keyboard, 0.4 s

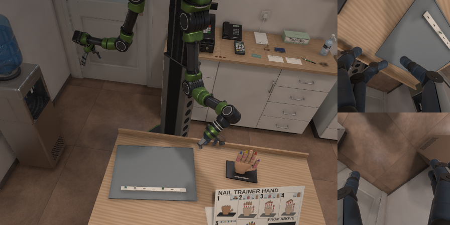R -530 1214 1740, 0 100 0, -72 0 -69, 126, tips 0 -75 146, 12 74 147, -12 74 147. L 254 1096 851, -19 98 3, -83 -15 -54, 45, tips 0 20 146, 12 -66 147, -12 -18 146. Base. Camera 2182, 4 71 70, 100 -6 0

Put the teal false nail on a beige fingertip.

L> a123 f32 s27 q2
